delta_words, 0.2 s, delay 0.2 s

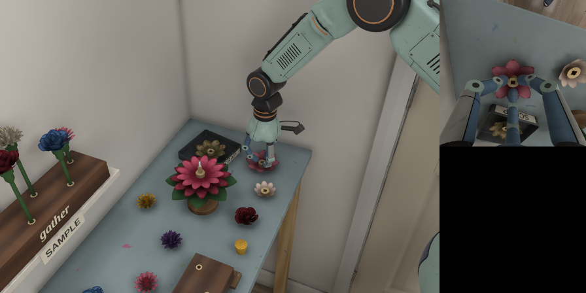R 95 766 849, 0 100 0, -66 0 -75, 20, tips 0 -18 147, 15 9 147, -16 9 147. Base. Camera 790, -2 65 76, 100 3 0

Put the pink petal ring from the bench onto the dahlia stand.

R down 2 tipaway 0 close 1i500500500m500500500
